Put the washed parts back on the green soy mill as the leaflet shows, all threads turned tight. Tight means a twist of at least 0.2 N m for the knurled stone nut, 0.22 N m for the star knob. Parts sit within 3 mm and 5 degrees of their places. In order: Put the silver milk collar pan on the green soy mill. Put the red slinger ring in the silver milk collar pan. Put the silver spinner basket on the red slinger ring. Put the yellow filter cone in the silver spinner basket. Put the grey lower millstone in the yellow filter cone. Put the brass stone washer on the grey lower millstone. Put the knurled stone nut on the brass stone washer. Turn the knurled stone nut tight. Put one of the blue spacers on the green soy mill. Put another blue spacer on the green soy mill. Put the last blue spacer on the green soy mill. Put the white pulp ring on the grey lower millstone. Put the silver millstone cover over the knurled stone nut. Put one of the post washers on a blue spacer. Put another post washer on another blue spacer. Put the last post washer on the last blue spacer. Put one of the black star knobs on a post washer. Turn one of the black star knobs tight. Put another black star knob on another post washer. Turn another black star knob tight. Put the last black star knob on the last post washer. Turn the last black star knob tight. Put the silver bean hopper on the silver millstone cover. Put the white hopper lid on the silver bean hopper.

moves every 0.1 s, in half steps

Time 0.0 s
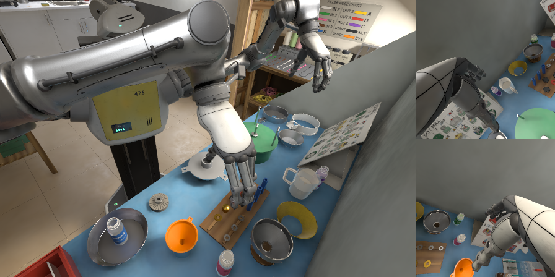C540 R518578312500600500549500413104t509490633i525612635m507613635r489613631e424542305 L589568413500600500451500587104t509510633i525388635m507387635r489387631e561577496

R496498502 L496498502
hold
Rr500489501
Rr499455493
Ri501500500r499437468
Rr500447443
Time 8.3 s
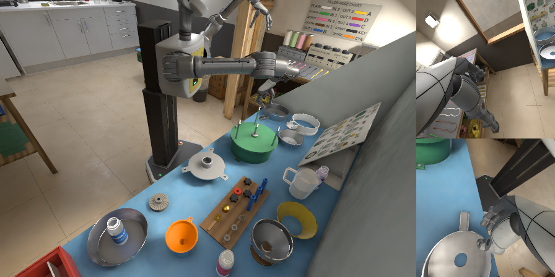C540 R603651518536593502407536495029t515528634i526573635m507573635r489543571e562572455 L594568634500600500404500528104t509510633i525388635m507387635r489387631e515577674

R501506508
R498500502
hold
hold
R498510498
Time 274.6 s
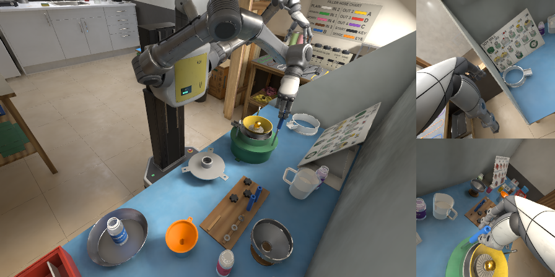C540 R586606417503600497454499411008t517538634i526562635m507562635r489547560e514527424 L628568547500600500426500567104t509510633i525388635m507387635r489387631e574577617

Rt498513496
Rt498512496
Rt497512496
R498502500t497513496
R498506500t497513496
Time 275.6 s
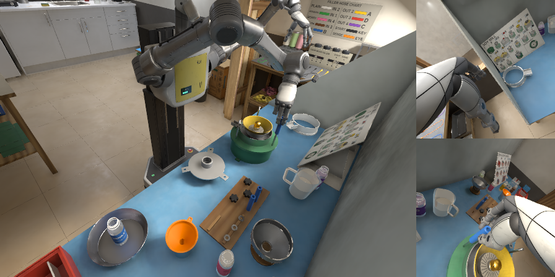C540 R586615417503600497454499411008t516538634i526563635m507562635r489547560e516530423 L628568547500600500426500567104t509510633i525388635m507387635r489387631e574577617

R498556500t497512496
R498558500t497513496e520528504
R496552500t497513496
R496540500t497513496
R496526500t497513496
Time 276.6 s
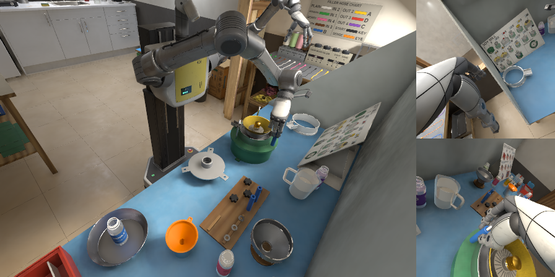C540 R586631417503600497454499411008t516538634i526562635m507562635r489547560e521538422 L628568547500600500426500567104t509510633i525388635m507387635r489387631e574577617

R496502500t497513496
R496504500t497513496
Rt497513496m500496499
R498502500t498507498i499497499m500498499
Rt500501500i500500501m500500499
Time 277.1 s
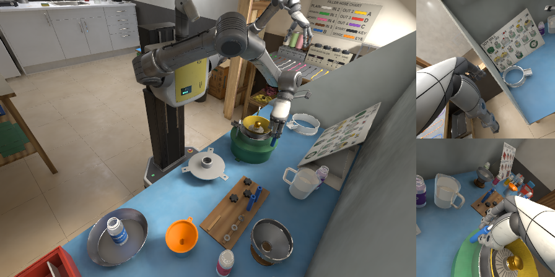C540 R586632417503600497454499411009t516537634i526563635m507562635r489547560e521538422 L628568547500600500426500567104t509510633i525388635m507387635r489387631e574577617

R496498500t500499500i500501500m500501500
hold
Rt500499500i500501499m500501500
Rt500499500i500501500m500501500
Rt499495500i500505500m500506500
Rt499492499i500510500m500510500r500498505
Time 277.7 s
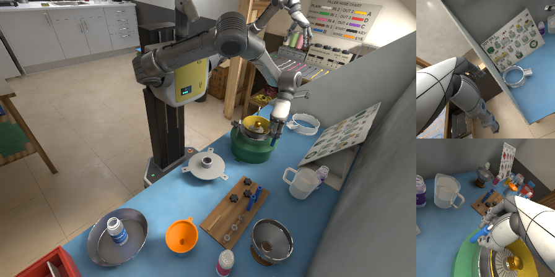C540 R586632417503600497454499411018t516533634i526567635m507567635r489547560e521538422 L628568547500600500426500567104t509510633i525388635m507387635r489387631e574577617

Rt499494500i500508500m500508500r501497507
Ri500504500r501497507
Rr500499506
Rr500500504
hold
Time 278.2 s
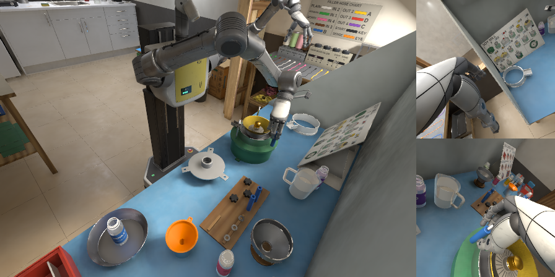C540 R586632417503600497454499411029t515528634i526573635m507573635r489544571e521538422 L628568547500600500426500567104t509510633i525388635m507387635r489387631e574577617

Rr500500501
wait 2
R498474500
R498450500
R496438500
R496434500t500499499i499501500m500502500
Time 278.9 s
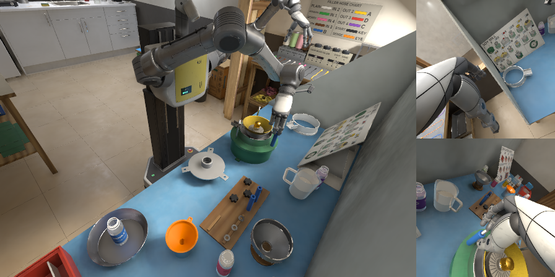C540 R586624417503600497454499411029t515528634i526573635m507573635r489543571e518534422 L628568547500600500426500567104t509510633i525388635m507387635r489387631e574577617

R494430495500496500500e481468506
R491436487500490500500t500499500m500501500
R483454468500484500500
R476478447500482500500
R467506428502478500500
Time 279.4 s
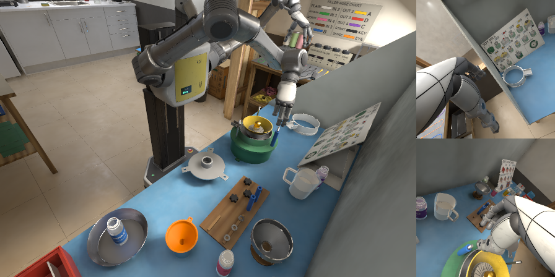C540 R583610411503600497464499407031t515527634i525574635m507575635r489543571e510525417 L628568547500600500426500567104t509510633i525388635m507387635r489387631e574577617

R463528416502474502500
R461540413500474502500e461504433
R461546415500474500500e461508435
R461548417500472500500e459514433
R461548415500472500500e457520433
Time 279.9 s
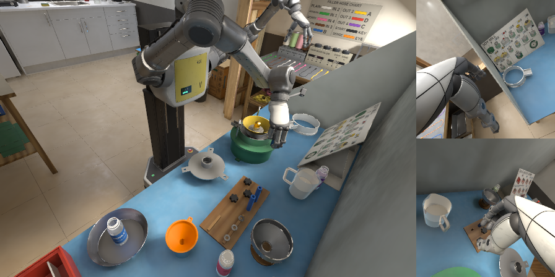C540 R573621388502600499489499401031t515527634i525574635m507575635r489543571e498526398 L628568547500600500426500567104t509510633i525388635m507387635r489387631e574577617

R461548413500472500500e455526433
R461548415502472500500e455528435
R463548418502474500500e448542426
R464544422500476500500e444554422
R469538432500478500500
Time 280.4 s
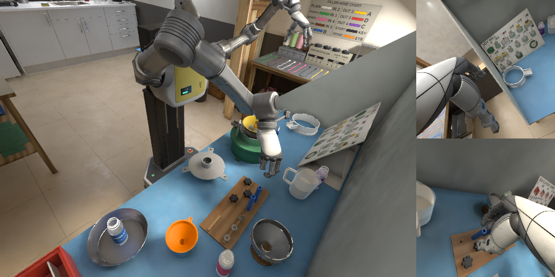C540 R563634365500600501514501401031t515527634i525574635m507575635r489543571e483536379 L628568547500600500426500567104t509510633i525388635m507387635r489387631e574578617

R476530445500482500500e461540454
R484520464498488500500e470536465
R488510479498494498500e480528476
Re489516487
R496500498
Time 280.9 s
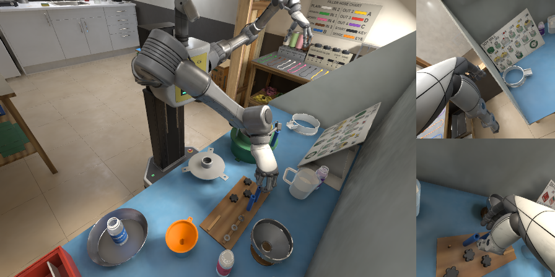C540 R559640356500600500525500403031t515527634i525574635m507575635r489543571e475543371 L628568547500600500426500567104t509510633i525388635m507387635r489387631e574578617

hold
hold
hold
hold
R498510500
R498522502
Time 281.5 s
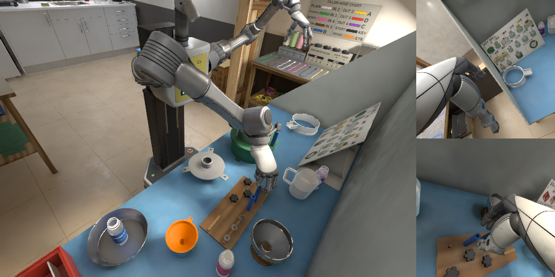C540 R559641356501600500524500403031t515527634i525574635m507575635r489543571e475544370 L628568547500600500426500567104t509510633i525388635m507387635r489387631e574578617

R498530500
R498534500
R498534500
R498532500500498500500e516518500
R496524500e514512501
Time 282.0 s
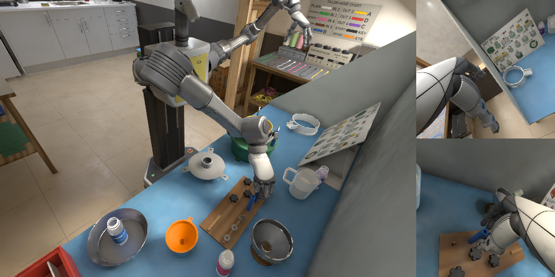C540 R560650356500600500525500403031t515527634i525574635m507575635r489543571e478550369 L628568547500600500426500567104t509510633i525388635m507387635r489387631e574578617

R496514500500500500500e508510499
R498506502e506510499
R498504502
hold
hold
Rt500502500m500498500
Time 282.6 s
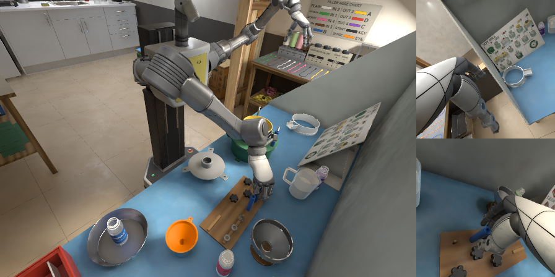C540 R560652357500600500525500403031t515527634i525574635m507575635r489543571e479551369 L628568547500600500426500567104t509510633i525388635m507387635r489387631e574578617

Rt501505500i500497500m500495500
Rt501505500
Rt501505500i500497500m500495500
Rt501504500i500497500m500495500
Rt501504500i500497500m500495500
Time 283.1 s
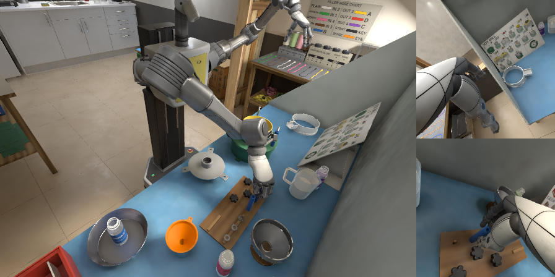C540 R560652357500600500525500403018t516534634i525570635m507567635r489543571e479551369 L628568547500600500426500567104t509510633i525388635m507387635r489387631e574578617

Rt501504500i500497500m500495500
Rt501504500i500496500m500495500
Rt501504500m500495500
Rt500499500i500496501m500500499
Ri500496500m500501499
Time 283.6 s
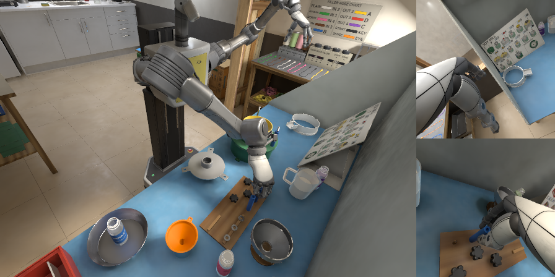C540 R560652357500600500525500403012t516536635i525565636m507563635r489543571e479551369 L628568547500600500426500567104t509510633i525388635m507387635r489387631e574578617

Ri500495500
Rt501505499i500498499m500498500
Rt501511497i500498499m500495499r500500498
R496498500t501514496i499497498m500495498r500500497
R498494500t501510497r500500497
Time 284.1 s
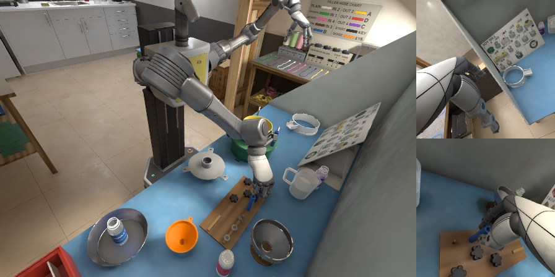C540 R559652357500600500525500403009t517538634i526564635m507563635r489543569e479551369 L628568547500600500426500567104t509510633i525388635m507387635r489387631e574578617

R498488500t501509498i499495499m499495498r500500497
R498480500t501509498i499495499r500500497
R496472500t501509497r500500497
R496464500t501509497i499495498m500495498r500501497
R498458500
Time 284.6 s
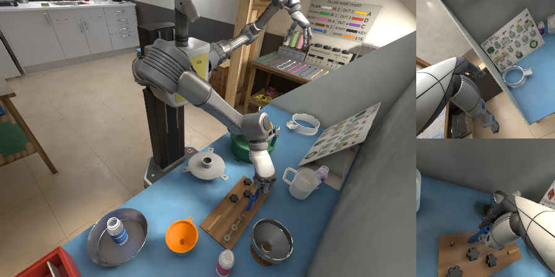C540 R559645356500600500525500403009t517538634i525564635m506563635r489544564e477548369 L628568547500600500426500567104t509510633i525388635m507387635r489387631e574578617

R498460500t500509497r500501497
R498466500t500509498e497478510
R498480500t500509498r500501498
Rt500509498
Rt500509497r500502499
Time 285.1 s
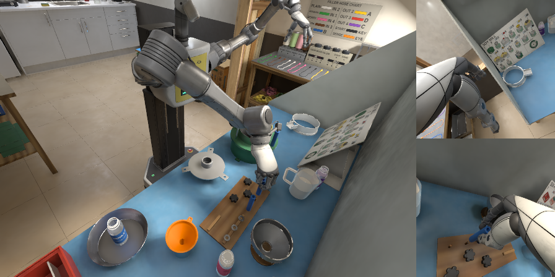C540 R560640356500600500525500403009t516538635i525564635m506562635r489545561e476543371 L628568547500600500426500567104t509510633i525388635m507387635r489387631e574578617

Rt500509497
R496494502t500509497
R495472506500504500500t500509497
R495450513500508500500t500509497
R490434533500510500500t500509497
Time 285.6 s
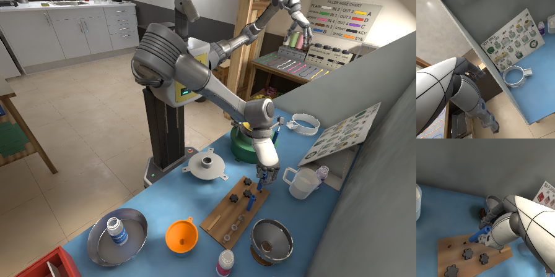C540 R559633359500600500521500402009t516538634i525564635m506563635r489547560e475540372 L628568547500600500426500567104t509510633i525388635m507387635r489387631e574578617

R486424551500514500500t500510497m500495497e499448532
R481426568500516502500t500511496i499495498m500494497e504444539
R479434580500514502500t500513496i499494498m500493497e506448541
R479442586502514502500t500513496e510452541
R476446590502516502500t500513496e513452546
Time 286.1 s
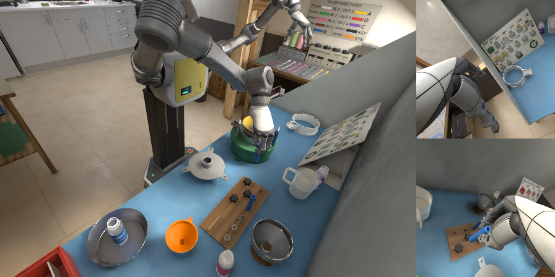C540 R555615379500600500508500400008t517538634i526564635m507562635r489547560e474526382 L628568547500600500426500567104t509510633i525388635m507387635r489387631e574578617

R476448592500516502500t500513496e515454550
R476450592500516502500t500513496e515456552
R476450592502516502500t500513496e514456556
R476448592502516502500t500513496
R476450594502516502500t500513496
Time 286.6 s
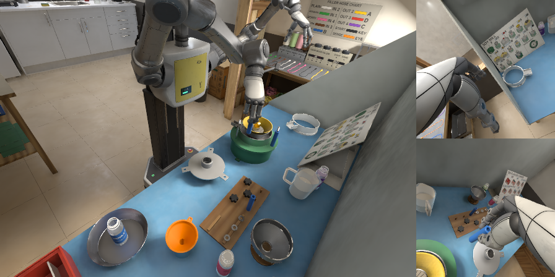C540 R549601404500600500493500400008t517539634i526564635m507562635r489547560e476513396 L628568547500600500426500567104t509510633i525388635m507387635r489387631e574577617

R478454592502514500500t500513496
R478462590502514500500t500513496
R479478586502514502500t499513496
R483506565502512502500t499513496
R488530539502510502500t499513496
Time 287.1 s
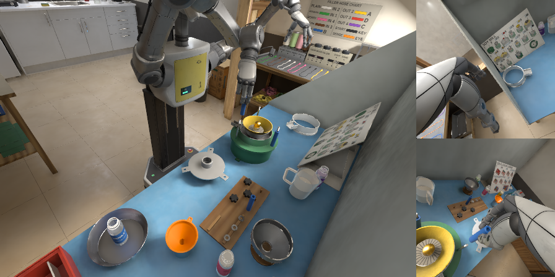C540 R545597425500600501481501402008t517539634i526564635m507562635r489547560e480506410 L628568548500600500426500567104t509510633i525388635m507387635r489387631e574577617

R494536517t499510497m500494497
R495530506t499509497i499495498
R496516500t499508498i499496499
Rt499509497m500495498
Rt499509497
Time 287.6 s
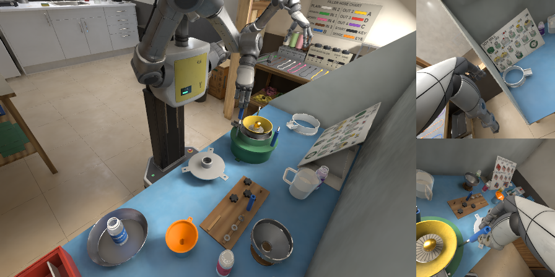C540 R544602426499600501479501402009t516538634i526564635m507562635r489547560e484507411 L628568547500600500426500567104t509510633i525388635m507387635r489387631e574577617

Rt499510497
Rt499509498
R496500500498500498500t499509498
R496502500498500496500t499509497
R496504500t499509497e505498509
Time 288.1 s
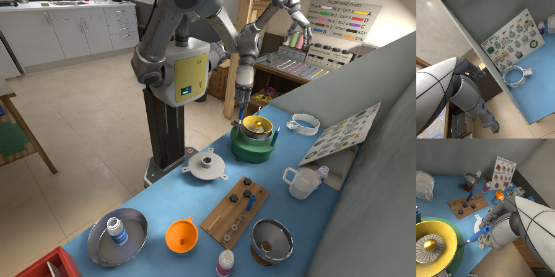C540 R544603426501600501479501402009t516538634i526564635m507562635r489547560e484507411 L628568547500600500426500567104t509510633i525388635m507387635r489387631e574577617

R498506500t499509497
R498506500t499509497
R496506500t499509497
R496506500t499509497
R496506500t499509498
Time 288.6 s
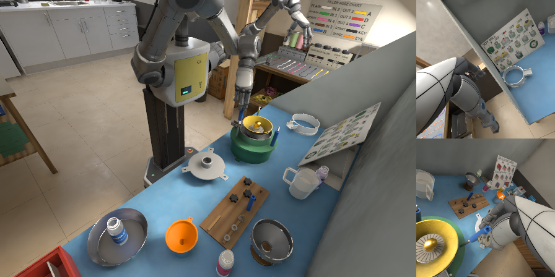C540 R544605426501600501479501402009t516538634i526564635m507562635r489547560e485507412 L628568547500600500426500567104t509510633i525388635m507387635r489387631e574577617

R498506500t499509498
R498504500t499509498
Rt499509497
R496500500t499509497
Rt499509497
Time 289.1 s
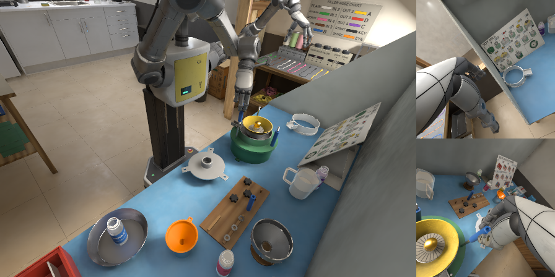C540 R545606426501600501479501402009t516538634i526564635m507562635r489547560e486508412 L628568547500600500426500567104t509510633i525388635m507387635r489387631e574577617

Rt499509497
Rt499509497
R498504500t499509497
R498510500t499509497
R496516500t499509497
R496522500t499509498
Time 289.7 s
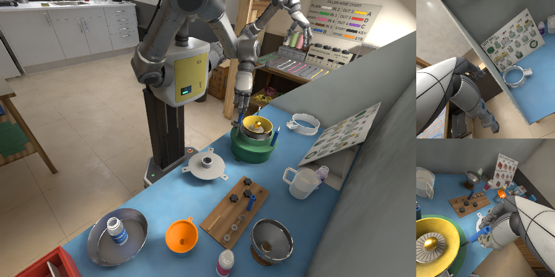C540 R545609426501600501479501402009t516538634i526564635m507562635r489547560e487509412 L628568547500600500426500567104t509510633i525388635m507387635r489387631e574577617

R496534500t499509498
R498546500t499509497
R498554500t499509497
R496558500t499509497
R496554502t499509497m499494497
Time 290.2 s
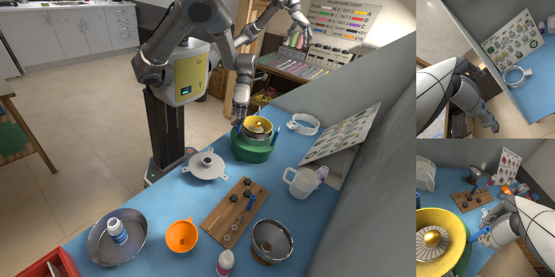C540 R545623426501600501479501402009t516538634i526564635m507562635r489547560e495515411 L628568547500600500426500567104t509510633i525388635m507387635r489387631e574577617

R496548500t499509497
R496534500t499509497
R498520500t498509498
R496510500t498509498e509504509
R496504500t498509498m500495498e507498513
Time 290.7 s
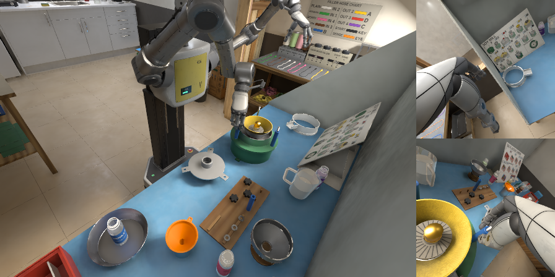C540 R544630426501600501479501402009t516538634i525563635m506562635r489547560e500519411 L628568547500600500426500567104t509510633i525388635m507387635r489387631e574577617

R498502500t498509497e505498513
R498502500t498509497e505500511
R496502500t498509497e505500511
R496502500t498509497e505498511
R496504500t498509497e507500511
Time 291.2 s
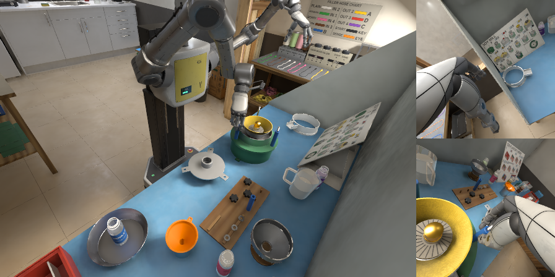C540 R544631426501600501479501402009t516538634i525563635m506562635r489547560e500518414 L628568547500600500426500567104t509510633i525388635m507387635r489387631e574577617

Rt499507498i500497499m500496498e507500511
R498500500t499502500i500499500m500499500
Rt500499500i500501500m500501500
hold
Rt500499500i500501500m500501500
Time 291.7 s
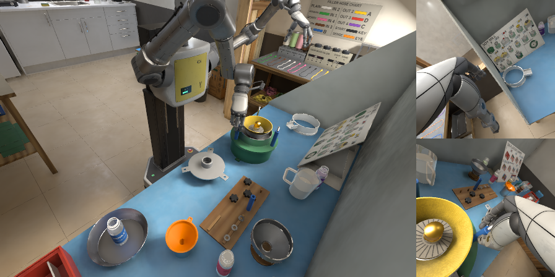C540 R545632426501600501479501402012t516536635i526565635m506564635r489547560e501517415 L628568547500600500426500567104t509510633i525388635m507387635r489387631e574577617

Rt500499500i500501500m500501500
Rt500497500i500504500m500503500
Rt499494500i500507500m500508500r500499503
Rt499493500i500507500m500508500r500499506
Rm500506500r500499506
Rr500499506
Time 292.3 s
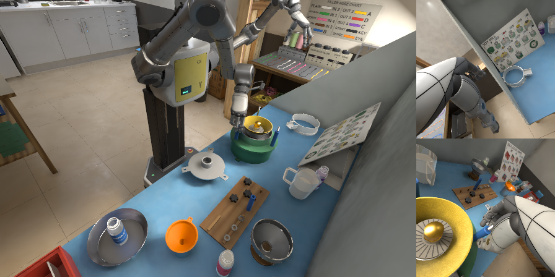C540 R545632426501600501479501402028t515528634i526573635m507573635r489546566e501517415 L628568547500600500426500567104t509510633i525388635m507387635r489387631e574577617

Rr500498504
Rr500498504
hold
hold
R496474500
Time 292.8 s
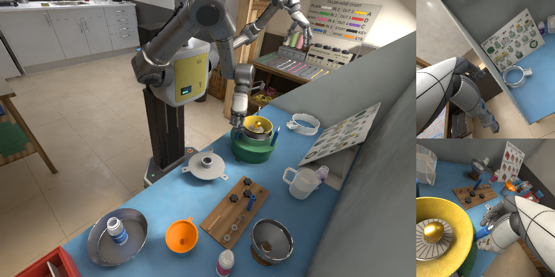C540 R544631426501600501479501402029t515528634i526573635m507573635r489543571e501517415 L628568547500600500426500567104t509510633i525388635m507387635r489387631e574577617

R498448500
R498436502
R496434500t500499500i500501500m500502500
R499430494i500502500
R500434482498498500500
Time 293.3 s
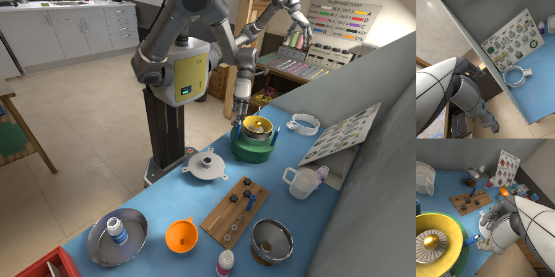C540 R545614425501600500479501402031t515527634i526574635m507575635r489543571e491509414 L628568547500600500426500567104t509510633i525388635m507387635r489387631e574577617

R501450456498496500500
R503472432500494500500
R506496410500494500500
R507514400500494500500
R509526396498494500500
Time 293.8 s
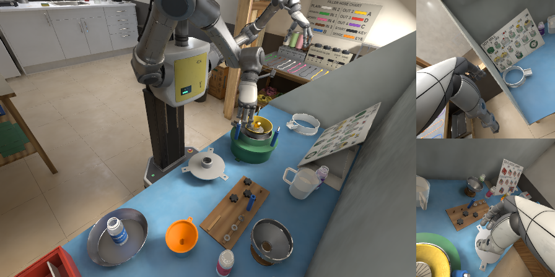C540 R546611404501600501485501401032t515527634i526575635m507575635r489543571e481511402 L628568547500600500426500567104t509510633i525388635m507387635r489387631e574577617

R507532398498494500500e489534449
R507534400498494498500e489534453
R507534400498494498500
R507532398498494498500
R507534398498492498500
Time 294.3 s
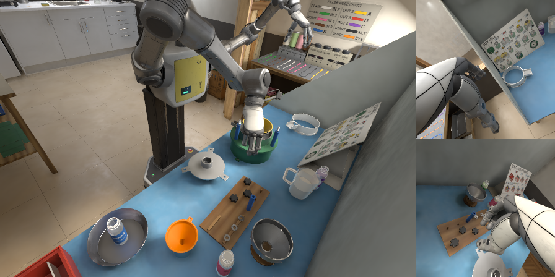C540 R549620376500600501491501400032t515527634i526575635m507575635r489543571e476520388 L628568547500600500426500567104t509510633i525388635m507387635r489387631e574577617

R509536400498492498500e488554446
R507536400498494500500e486562442
R506544404498494498500
R507550414498494498500
R505554436498494498500e500564460
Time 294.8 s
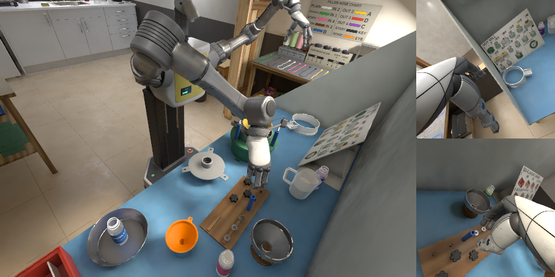C540 R551631351500600500497500400032t515527634i526575635m507575635r489543571e473535375 L628568547500600500426500567104t509510633i525388635m507387635r489387631e574578617

R502552460e500562464
R500542480498498498500
R499526494
R498512500500498498500
hold
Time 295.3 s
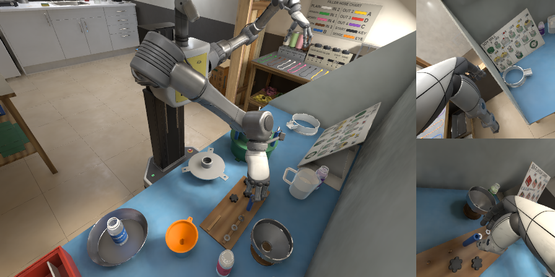C540 R551640347501600500499500400032t515527634i526575635m507575635r489543571e473544369 L628568547500600500426500567104t509510633i525388635m507387635r489387631e574578617

hold
R498498500500500500500
hold
R498500502
R498510502
R498520500
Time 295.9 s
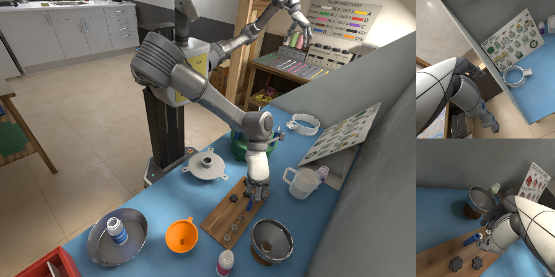C540 R552641347500600500499500400032t515527634i526575635m507575635r489543571e473545369 L628568547500600500426500567104t509510633i525388635m507387635r489387631e574578617

R498530498
R498534500
R498534500500500500500
R498532500
R498522500
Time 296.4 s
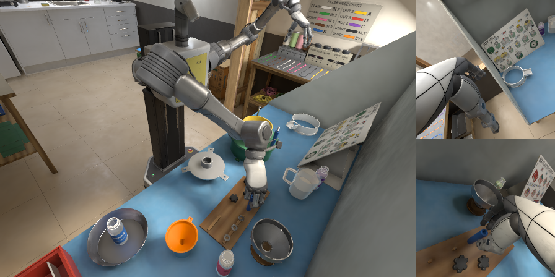C540 R552650347500600500499500400032t515527634i526575635m507575635r489543571e476550368 L628568547500600500426500567104t509510633i525388635m507387635r489387631e574578617

R496514500e512504503
R496508500e510502503
R498502502
hold
hold
Rt501503500i500498500m500499500
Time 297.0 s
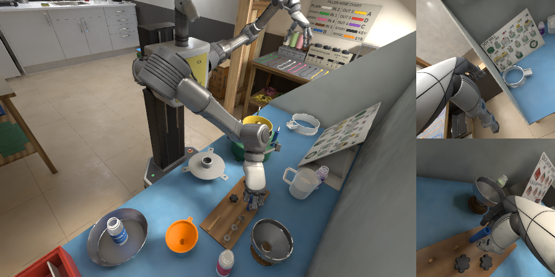C540 R552652347500600500499500400032t515527634i526575635m507575635r489543571e477551368 L628568547500600500426500567104t509510633i525388635m507387635r489387631e574578617

Rt501506500i500495500m500496500
Rt501506500i500495500
Rt501505500i500495500m500496500
Rt501505500i500495500m500496500
Rt501504500i500495500m500496500
